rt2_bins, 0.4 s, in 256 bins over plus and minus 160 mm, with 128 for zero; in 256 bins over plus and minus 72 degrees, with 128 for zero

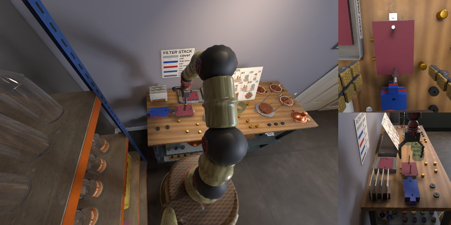R 586 -149 138, 0 1 -100, -98 22 0, 125. Base. Camera 44 166 925, 52 -19 -83, -34 -94 0

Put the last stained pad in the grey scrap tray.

0 126 116 72 128 128 128 14 128 128 128
